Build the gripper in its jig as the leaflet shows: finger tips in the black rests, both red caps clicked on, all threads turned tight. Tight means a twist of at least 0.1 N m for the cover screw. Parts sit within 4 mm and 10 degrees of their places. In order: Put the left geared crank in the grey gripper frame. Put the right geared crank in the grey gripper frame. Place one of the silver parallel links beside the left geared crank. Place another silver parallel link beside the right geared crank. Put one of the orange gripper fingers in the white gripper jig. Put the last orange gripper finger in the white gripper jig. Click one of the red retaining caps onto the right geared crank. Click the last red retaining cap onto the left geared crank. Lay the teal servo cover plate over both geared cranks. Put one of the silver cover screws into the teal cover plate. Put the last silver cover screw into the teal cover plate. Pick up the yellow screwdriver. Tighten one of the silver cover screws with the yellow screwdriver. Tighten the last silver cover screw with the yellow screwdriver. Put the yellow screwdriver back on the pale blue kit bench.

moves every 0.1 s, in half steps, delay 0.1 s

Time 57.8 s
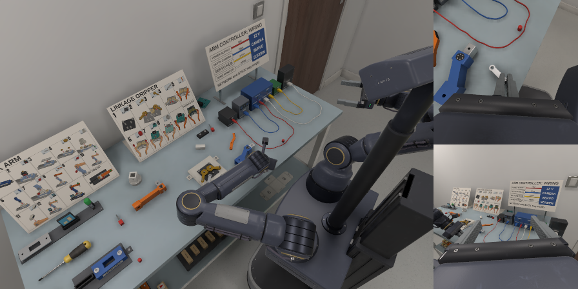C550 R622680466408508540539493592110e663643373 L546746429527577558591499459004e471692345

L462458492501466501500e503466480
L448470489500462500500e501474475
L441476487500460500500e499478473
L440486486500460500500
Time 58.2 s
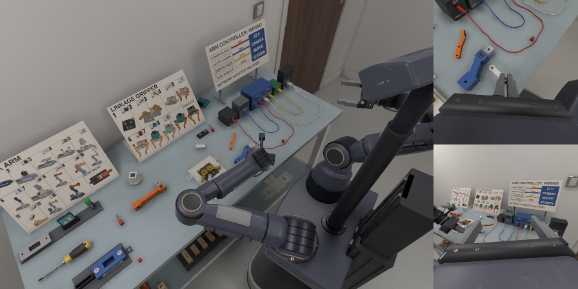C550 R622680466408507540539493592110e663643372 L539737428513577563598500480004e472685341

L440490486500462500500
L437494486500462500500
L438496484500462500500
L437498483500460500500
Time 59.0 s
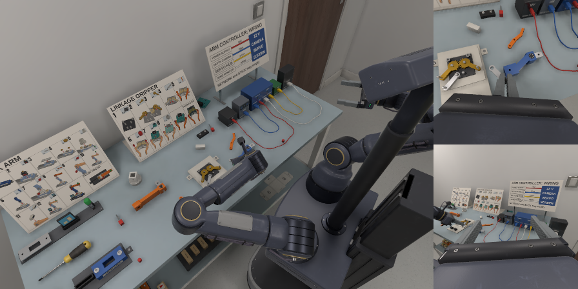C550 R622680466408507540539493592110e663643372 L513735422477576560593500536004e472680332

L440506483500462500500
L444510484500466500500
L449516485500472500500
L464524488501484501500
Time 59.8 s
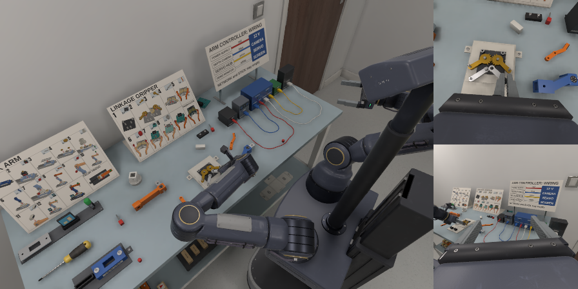C550 R622680466408508540539493592110e663643373 L494742417458576549575500566004e471682328

hold
hold
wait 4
L501502501497502500500
L503506503497504500500
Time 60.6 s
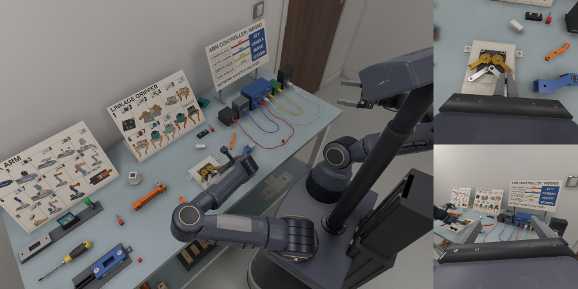C550 R622680466408508540539493592110e663643372 L494742417458576549576500565004e471682328

L503506503
L501506501
L501504499
L500506497
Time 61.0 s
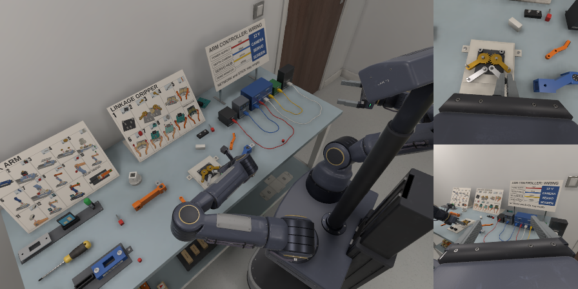C550 R622680466408508540539493592110e663643372 L495743417459577549577500564004e471683329

L500508497
L501510499
L500510500
L500510500
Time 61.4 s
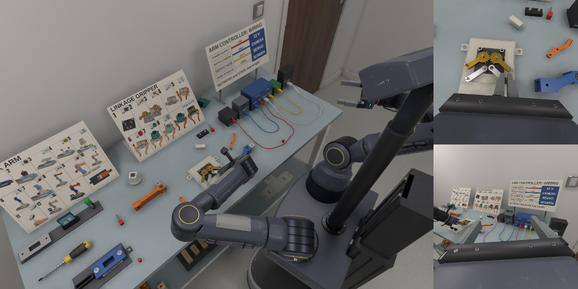C550 R622680466408508540539493592110e663643372 L495745417459577549577500564004e470684329

L499508499
L499506499
hold
hold
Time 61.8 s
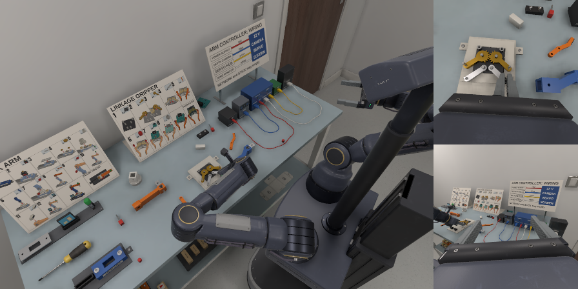C550 R622680466408507540539493592110e663643372 L495746417459577549577500564004e470685330

hold
L500502497501500499516
hold
L499502499499500499500
L500502500
hold
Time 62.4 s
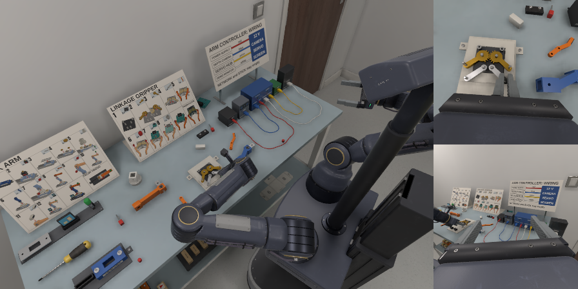C550 R622680466408507540539493592110e663643372 L494747417459577549577500564014e470685329

hold
hold
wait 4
L501490499
L499478496
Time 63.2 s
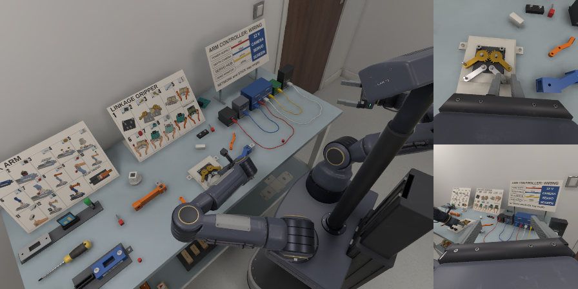C550 R622680466408508540539493592110e663643372 L494747417459577549577500564020e470685329

L483464483501500501500
L467460465501500501526e505474429
L444466443503502503500e511480393
L428480427e519490369
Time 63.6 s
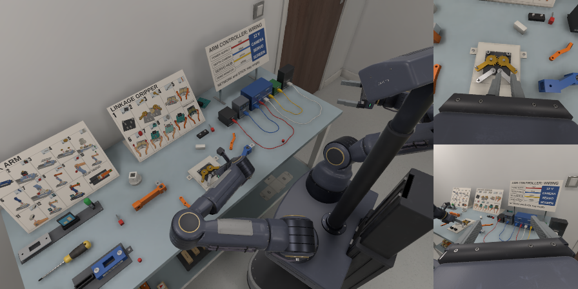C550 R622680466408507539539493592110e663643373 L490740412459576550577500564023e471680322

L419492417503502503500
L419496417506502503500
L420500419506502503500
L421500420503502503500e557500391
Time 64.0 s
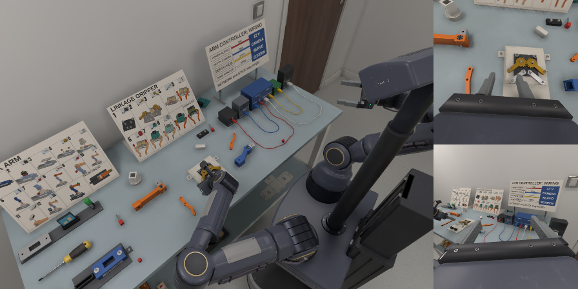C550 R622680466408507539539493592110e663643373 L473738396458574553578499563046e477678294

L426504424503500503500
L437510436503500503500
L453518453
L470524471501500501500
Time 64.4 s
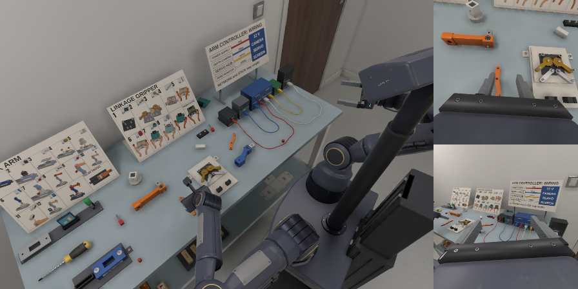C550 R622680466408507539539493592110e663643372 L458739381457572554578500562046e488678275

L486518485
L496506496
hold
hold
hold
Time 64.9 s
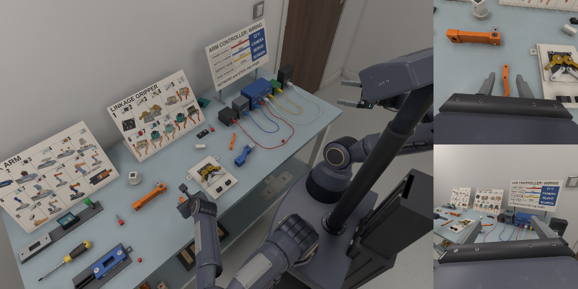C550 R622680466408507540539493592110e663643372 L456742378457572555578500562046e490680271

hold
hold
L500498503
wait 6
L494514508500502500484
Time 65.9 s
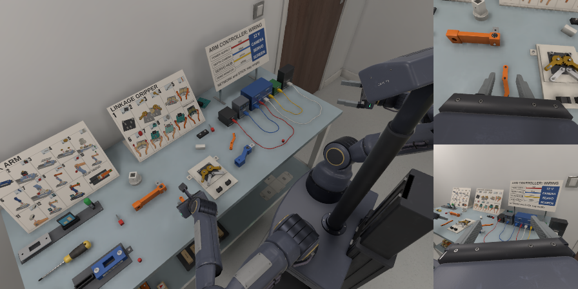C550 R622680466408507540539493592110e663643372 L456742379457572555578500562046e490680272

L485530517
L481538524e470546520
L481536524
L487528521
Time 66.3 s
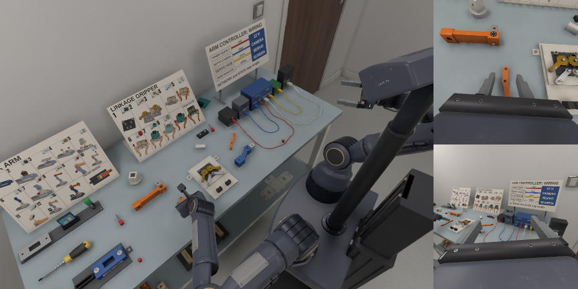C550 R622680466408507540539493592110e663643372 L453747382458572555579500561046e486685274

L490520515
L494510508
hold
hold
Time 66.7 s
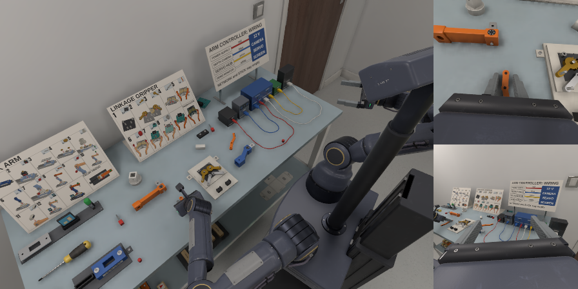C550 R621680466408508540539493592110e663643373 L450752385458572555579500561030e483691277

L501500501499500501470
hold
L503500500500500500500
hold
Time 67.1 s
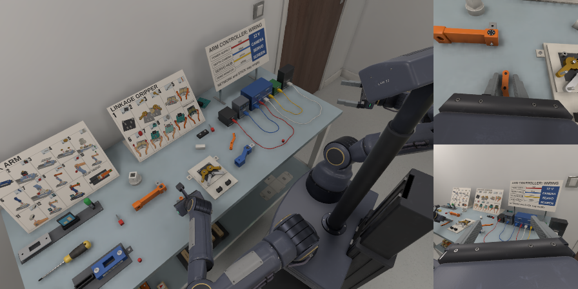C550 R622680466408507540539493592110e663643373 L450752385457572555579501561030e483691278

hold
hold
hold
hold
L500490500
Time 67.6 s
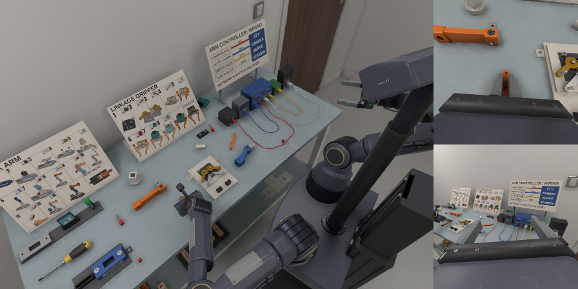C550 R622680466408507540539493592110e663643373 L451752385457572555579500561013e483691277

L500476500
L503452503500496500500
L508434509500490500500e504456510
L530430526500482500500e491460534
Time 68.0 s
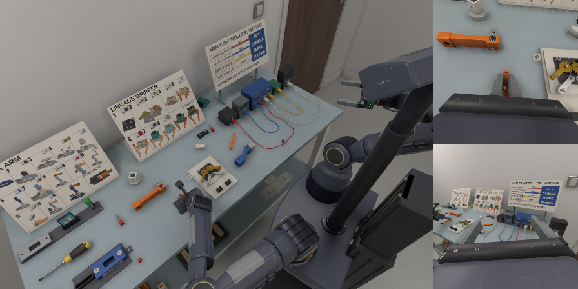C550 R621680466408507540539493592110e663643373 L451745385456572554578500563013e484686278

L553438544500478500500e476466559
L571460560500476500500e461476592
L576484566500476500500e453490616
L572506561500478500500e456504622
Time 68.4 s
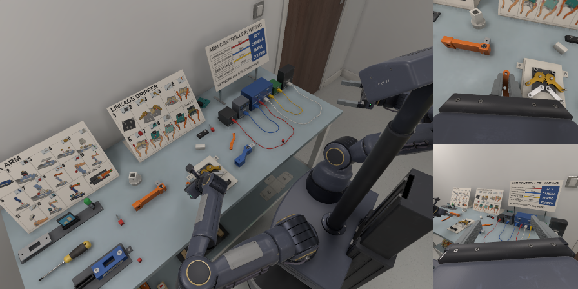C550 R622680466408507540539493592110e663643372 L462735395448572546567500575013e479679289

L561518553500482500500e464512614
L542530535500490500500
L524534519
L511524506
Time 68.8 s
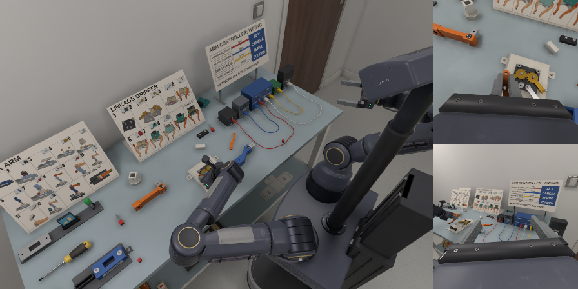C550 R622680466408508540539493592110e663643372 L473739404443572540558500581013e472681311

L503508500
hold
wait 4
L501502499500498500500
L503506497500496500500
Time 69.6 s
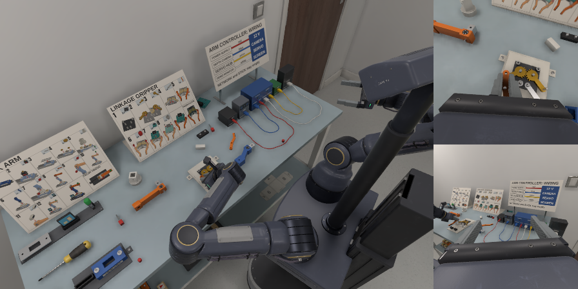C550 R622680466408508540539493592110e663643373 L474742405444572541558500581013e471683314

L504508499
L503506500
L500504500
L499504499
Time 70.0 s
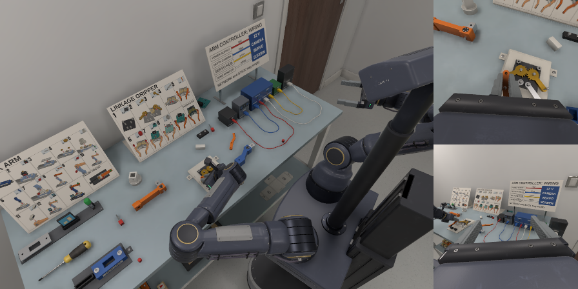C550 R622680466408508540539493592110e663643373 L474743405443572540557500582013e470684315

L499506499
L501506499
L501504499
L501504501
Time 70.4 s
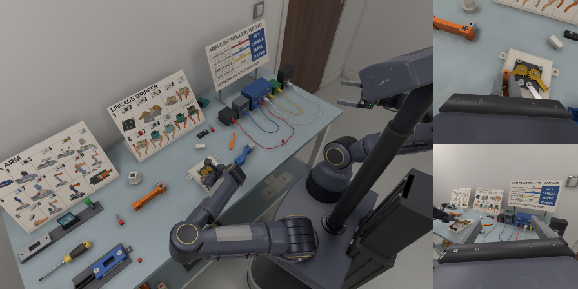C550 R622680466408508540539493592110e663643373 L474744405443572539557500582013e470685315

L500506500500502500500
L500506500
L501508499
L501508499
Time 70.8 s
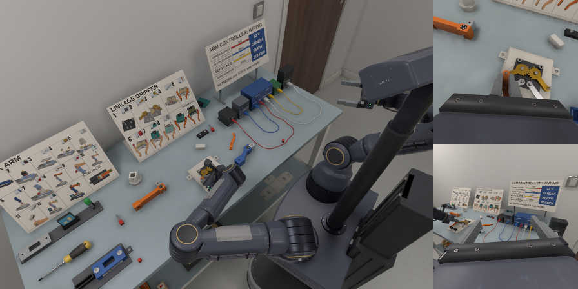C550 R622680466408508540539493592110e663643373 L474746405443572540558500582013e470686315

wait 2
L500500500
hold
L500500500501500501515
hold
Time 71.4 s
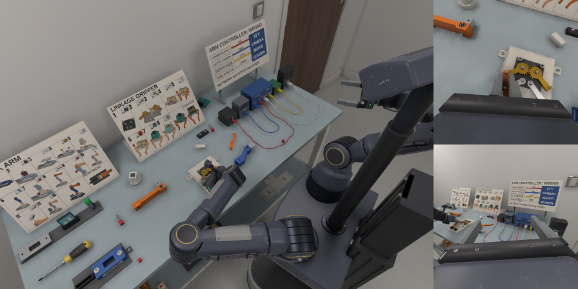C550 R622680466408508540539493592110e663643373 L474747405443572540558500582013e470686315

hold
hold
hold
hold
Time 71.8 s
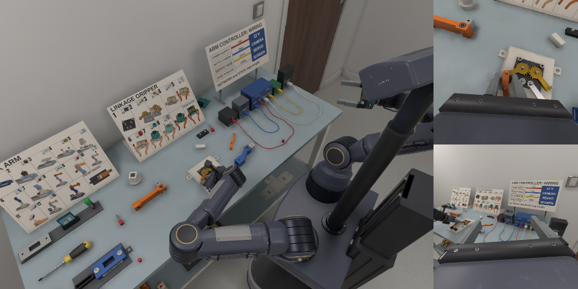C550 R622680466408508540539493592110e663643373 L474747405443572540558500582028e470687315

L501498499
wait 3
L500490500
L499478496
L489466483
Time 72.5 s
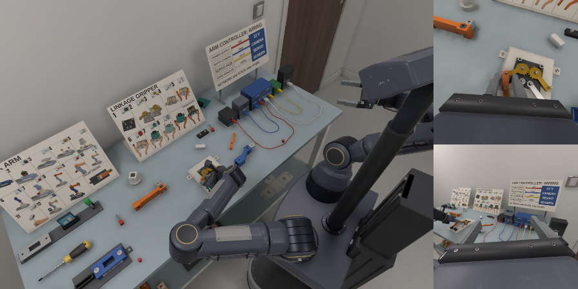C550 R622680466408508540539493592110e663643373 L474746405443572540558500582028e470686315

L478460463500498500518e517470445
L462466437500496500500e526474414
L448480417500494500500e537478393
L442490406500494500500e548480385
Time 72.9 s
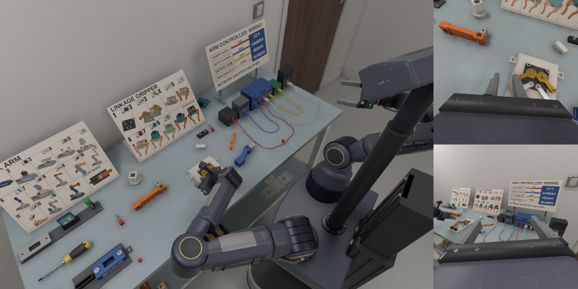C550 R622680466408507539539493592110e663643373 L468739395442572539556500583028e473680304

L442496404499494499500e557484388
L443498405500494500500e562486397
L442498406500494500500e566486407
L442500404499494501500e569486416
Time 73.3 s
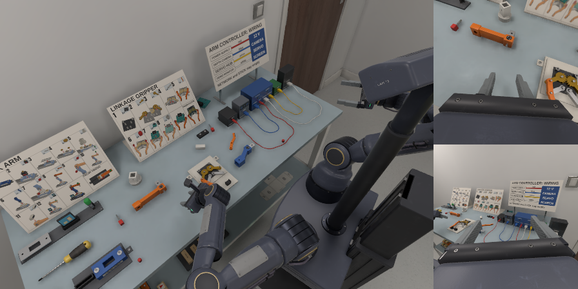C550 R622680466408507540539493592110e663643372 L456738376441572537552500585046e485677281

L442500404499494501500e570488425
L442500406500494500500e567488440
L443498408500494500500e564488448
L440498405500494500500e561488456
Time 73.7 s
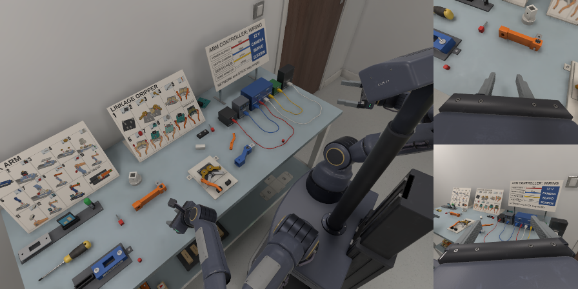C550 R622680466408507540539493592110e663643373 L444738356439572534549500587046e499674266

L442498406500494500500e553488466
L443500408e545492474
L443502408500494500500e537496478
L450504418e526504484
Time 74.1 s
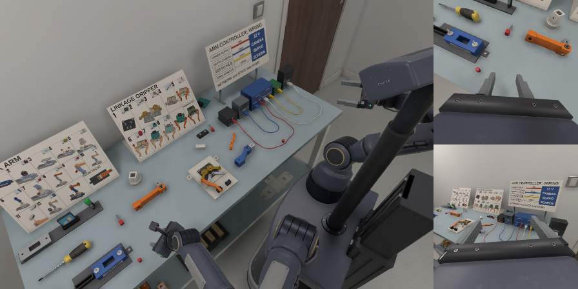C550 R622680466408507540539493592110e663643373 L431738336439572532546500589046e510672258

L457508428499496501500e517508486
L467516445499496501500e507518487
L477520464
L489514483
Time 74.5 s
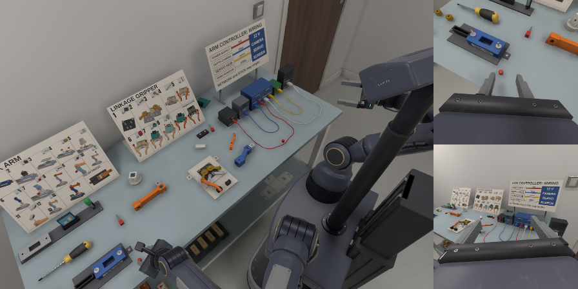C550 R622680466408507540539493592110e663643373 L423740322437572530543500590046e514673255

hold
hold
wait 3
R500500503
R496498507503500497500
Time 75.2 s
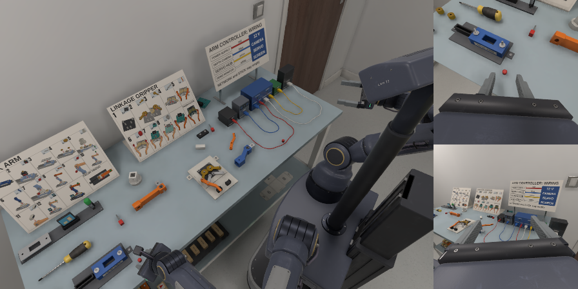C550 R622680466408507540539493592110e663643372 L422742321437572530543501590046e514675254

R491496514504500493500
R487494521507500490500
R481494526509498486500e492484521
R474492533513498482500e487478527
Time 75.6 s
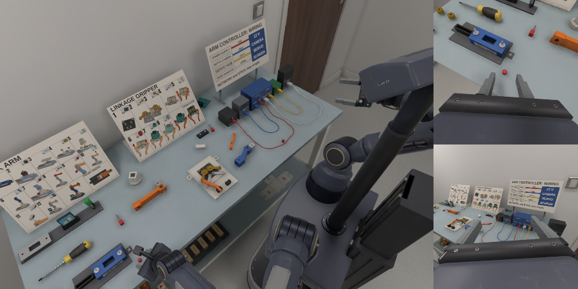C550 R620679468409510540539489592110e662642374 L422742321437572530543501590046e514675254

R466490540516498479500e484474532
R459488544519496479500e484476535
R449488548522494477500e482474539
R438486551525494474500e480474543
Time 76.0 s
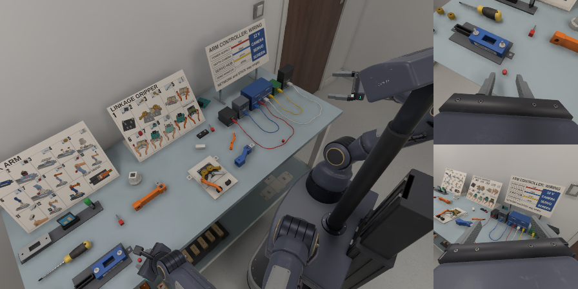C550 R613677476410519539534473590110e659637381 L422742321437572530543501590046e514675254

R426486553526492472500e475470549
R412488553529490472500e472470554
R401490550530486474500e467474559
R390492544532484475500e466474563
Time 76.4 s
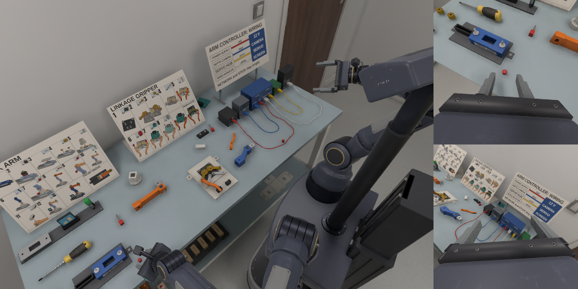C550 R597674487412529538520451585110e654631391 L422742321437572529543501590046e514675254

R374494539533482477500e460476568
R363498530535480478500e457478571
R350504519536476480500e453484575
R341506507534476484500e450488578
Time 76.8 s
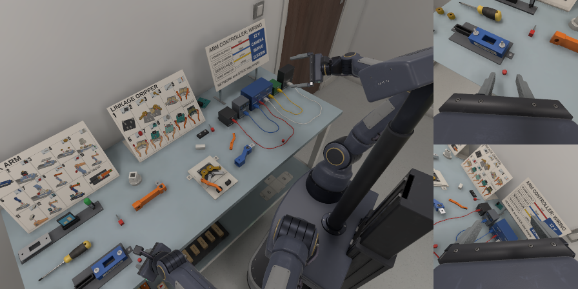C550 R571673495413536534499430572110e646626405 L422742321437572529543501590046e514675254

R332508497534476487500e444492581
R333508493536480491500e440496582
R333504496536486494500e434504585
R343500509534494498500e431512587
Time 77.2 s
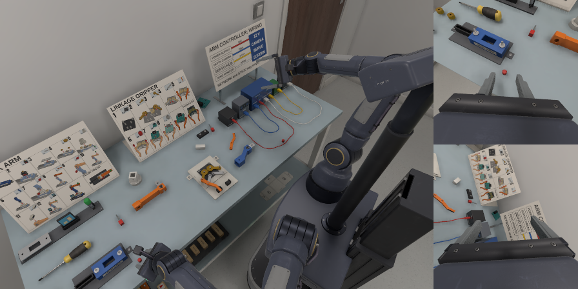C550 R536675496412538528480416550110e634624422 L422742321437572529543501590046e514675254

R355500524533506497500e428520590
R384506544526518495500e433528586
R414512551517524489500e440534576
R439526555509528483500e444538572
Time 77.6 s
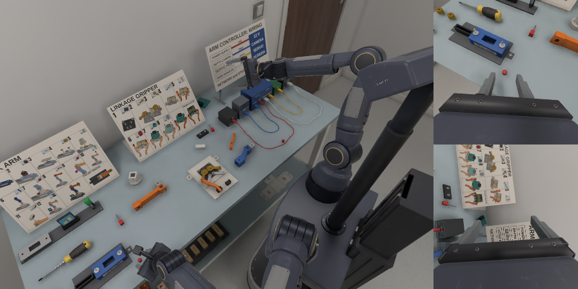C550 R506676500414534538478408531110e620628441 L422742321437572529543501590046e514675254

R456542553501528477500e447542569
R473558542492526472500e450546564
R485576525483520464500e453552561
R493586504476512460500e455554557
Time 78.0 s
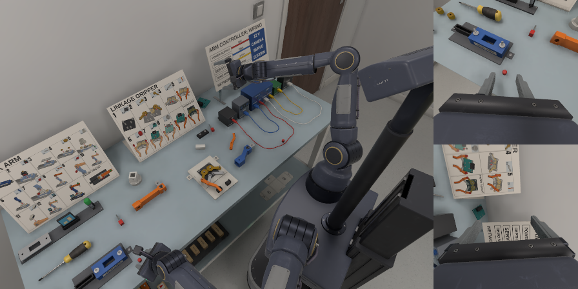C550 R495685510429546554469411535110e609637455 L422742321437572529543501590046e514675254

R500592483469504458500e458558554
R507590463464496459500e462558547
R511586448459488459500e465560544
R514578434454480461500e466562543
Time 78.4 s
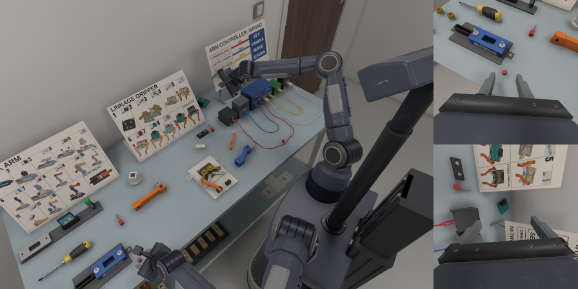C550 R494703508449574543448433553110e600648466 L422742321437572529543501590046e514675254

R518562425453474468500e471560536
R521550417451468472500e474560533
R522534419452466479500e478558529
R522522421454464483500e477556525
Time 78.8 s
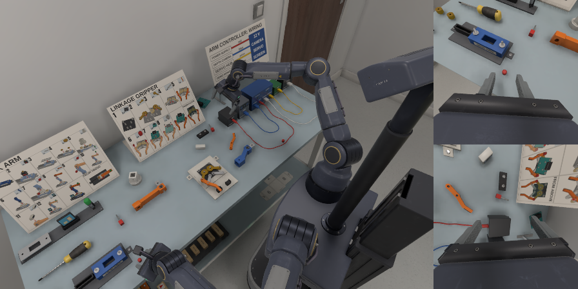C550 R497718493466594506425469558110e594661474 L422742321437572530543501590046e514675254

R523510428455464487500e478552521
R524500436456464492500e481550518
R524494447462466498500
R524490453465468500500
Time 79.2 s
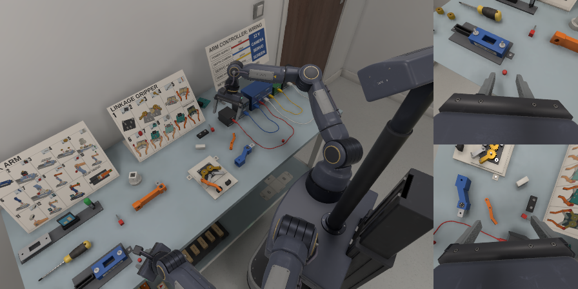C550 R501721477478592468410493542110e591671479 L422742321437572529543501590046e514675254

R522486460469472502500
R519488471474478502500
R518490478477482502500
R513490485483486502500
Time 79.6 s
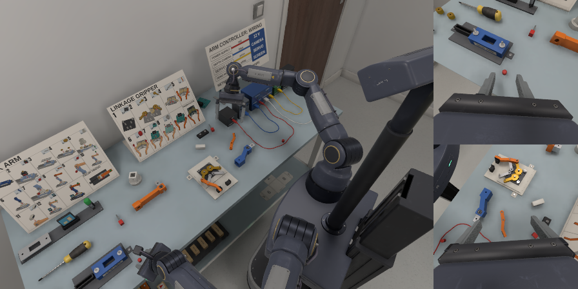C550 R505719469487582445403500523110e589678481 L422742321437572529543501590046e514675254

R510492490489490503500
hold
R504498499
hold
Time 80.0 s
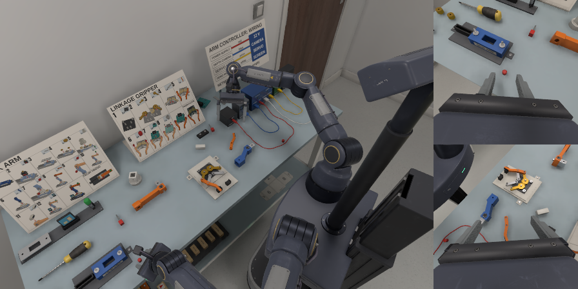C550 R507717467490577437401500516110e588681481 L422742321437572529543501590046e514675254

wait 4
R504498499
hold
hold
hold
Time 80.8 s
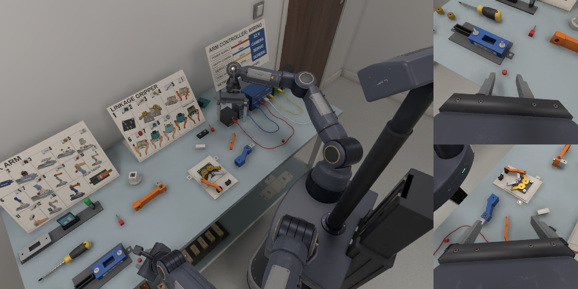C550 R507717466490577437401500516110e589681481 L422742321437572529543501590046e514675254

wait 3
R503522497499500501460
R503546494499500501460
R502570493500500500460
R500584489
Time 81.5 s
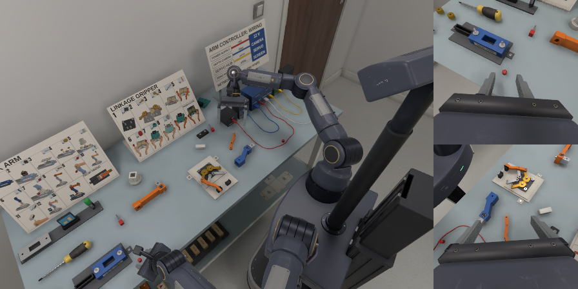C550 R507723466489576436401500516110e589683482 L422742321437572529543501590046e514675254

R502594484
R501592480499500501460
R499578476499500501460
R498564474501500501464
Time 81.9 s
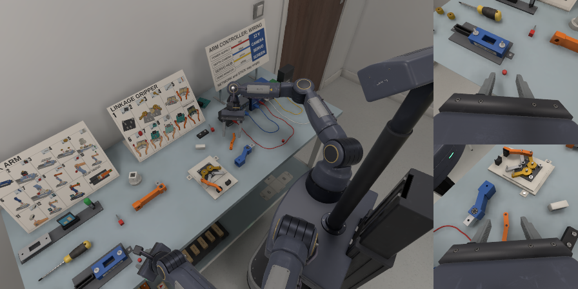C550 R507743462490576436401500516059e590692484 L422742321437572529543501590046e514675254

R498546477
R499530482
R500516489
hold
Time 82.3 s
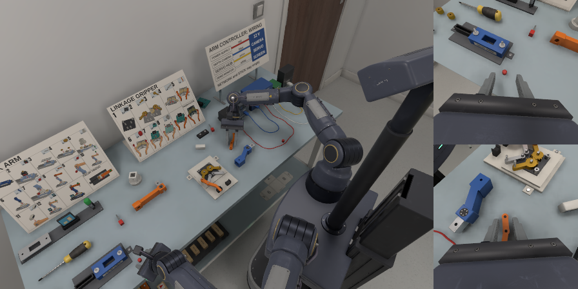C550 R506752458489576436401500516030e590697485 L422742321437572529543501590046e514675254

R503498500
hold
R501498499500500500470
hold
hold
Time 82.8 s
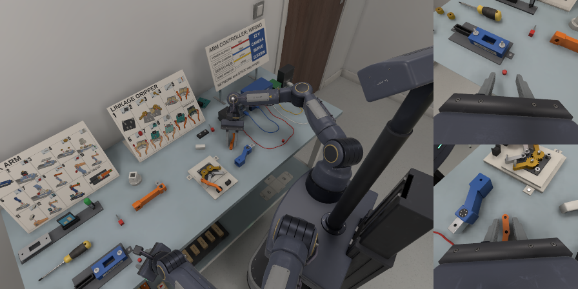C550 R506752457489577436401500516030e590698485 L422742321437572529543501590046e514675254

hold
hold
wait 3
R503488500
R503478500500502497500
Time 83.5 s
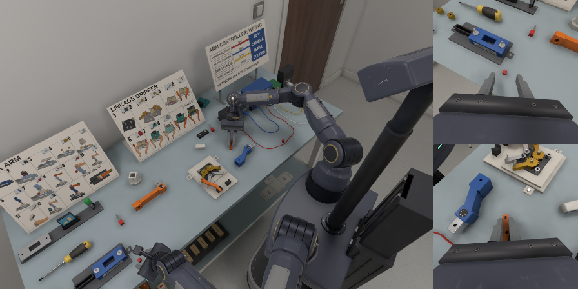C550 R506752457489577436401500516013e590698485 L422742321437572529543501590046e514675254

R506464497503506489500
R509458492508512476500
R513460485517520462500
R518466478523530451500
